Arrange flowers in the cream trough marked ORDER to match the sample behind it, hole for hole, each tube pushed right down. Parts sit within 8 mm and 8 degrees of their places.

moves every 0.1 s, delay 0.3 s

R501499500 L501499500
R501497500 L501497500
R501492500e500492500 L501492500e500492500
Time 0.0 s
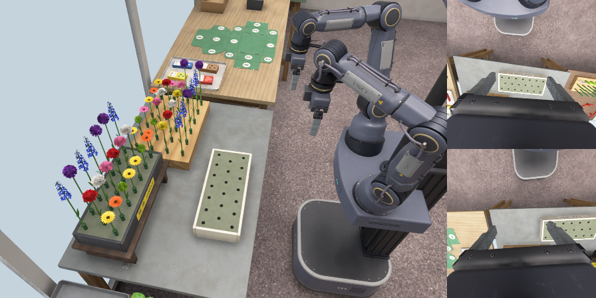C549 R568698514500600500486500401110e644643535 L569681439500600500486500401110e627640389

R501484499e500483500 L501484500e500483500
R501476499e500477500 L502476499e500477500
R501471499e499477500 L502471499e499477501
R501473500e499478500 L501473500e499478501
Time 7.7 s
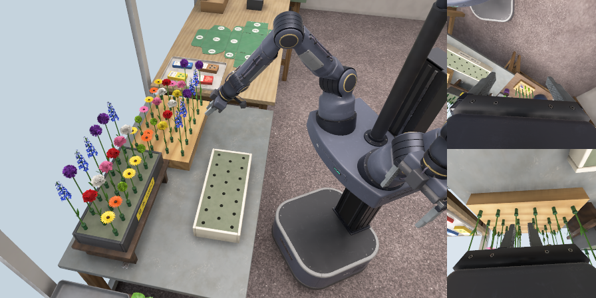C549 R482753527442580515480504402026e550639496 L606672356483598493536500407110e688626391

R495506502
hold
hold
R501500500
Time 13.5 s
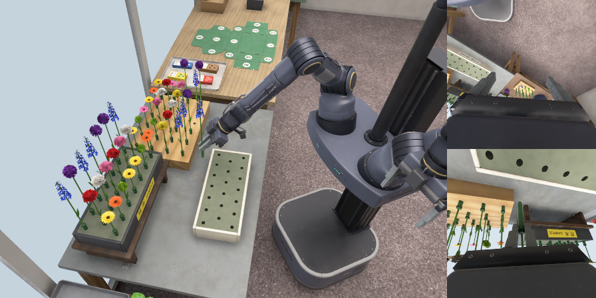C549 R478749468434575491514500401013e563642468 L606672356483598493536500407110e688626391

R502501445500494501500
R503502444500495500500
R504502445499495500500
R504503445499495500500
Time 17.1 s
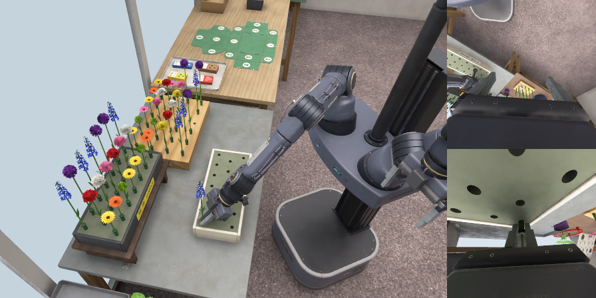C549 R480774402438575478534501406014e565676444 L606672356483598493536500407110e688627391

hold
hold
hold
R505494503
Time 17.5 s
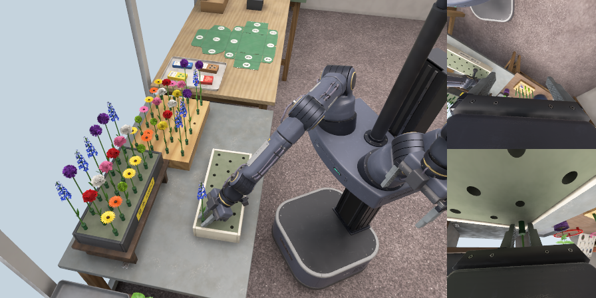C549 R480774402438575478534501406025e565676443 L606672356483598493536500407110e688627391

R511487505
R520475508
R526467512
R523468520500500499500
R516475529500501498500
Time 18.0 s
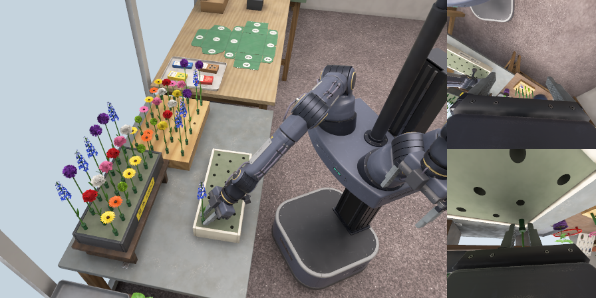C549 R483771403438575478534501406025e567673443 L606672356483598493536500407110e688627391

R504486542500503497500
R496492552501504497500
R491496559501504497500
R491498559501504497500
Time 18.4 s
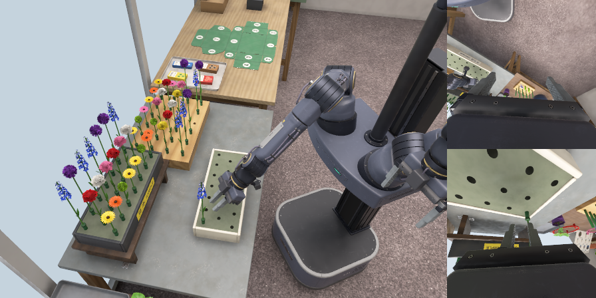C549 R491760412439576478533500406025e575658445 L607672356483598493536500407110e688627391

R490500561500504498500
R490500558500504498500
R490500559500505499500
R489500560500505499500e481493524
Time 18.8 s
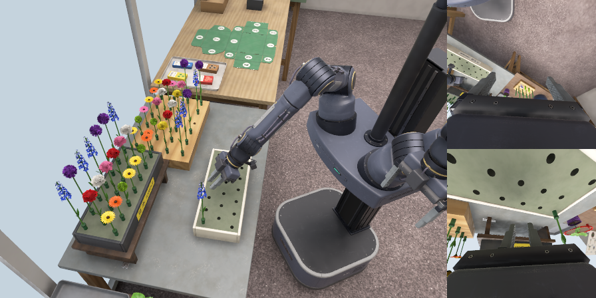C549 R488758435441579483528500404025e569650455 L606672356483598493536500407110e688626391

R490500560500504500500e482495524
R490500559500504500500e481496526
R491500559500505501500
R491500559500505501500
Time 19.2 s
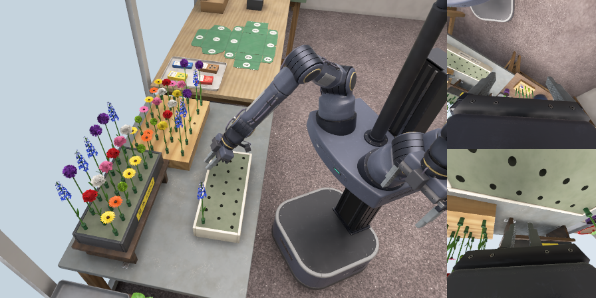C549 R483759459441580486522499402025e561646465 L606672356482598493536500407110e688626391

R492501559500505502500
R491501559500505502500
R491501560500505503500
R491502559500504503500e483508526
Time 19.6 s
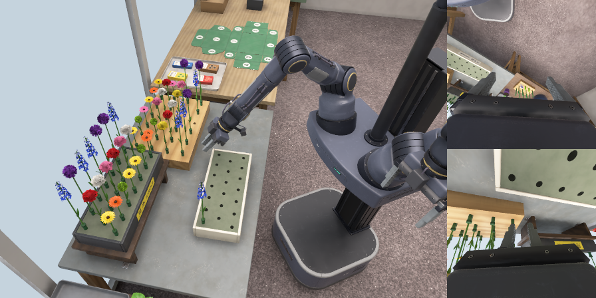C549 R480759483440579490516499401025e554645476 L606672356483598493536500407110e688626391

R490504556500504504500
R489506549500504504500
R489508535
R491508517
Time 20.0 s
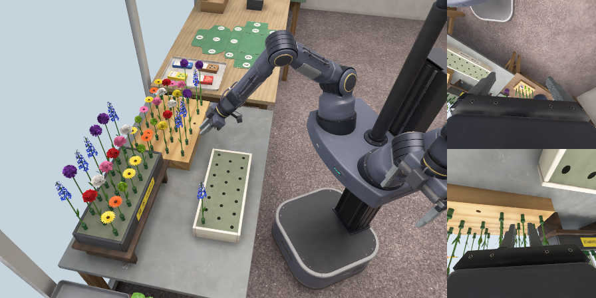C549 R476760507436577494509500400025e547647487 L606672357483598493536500407110e688626391

R495505506
hold
hold
hold
